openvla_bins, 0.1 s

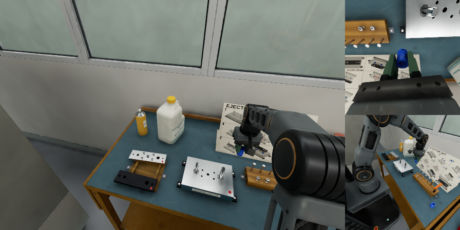R 304 147 666, 0 80 60, -99 -6 9, 25. Base. Camera 687, 0 -80 -59

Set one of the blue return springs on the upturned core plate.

112 131 120 127 139 136 49 128 128 128
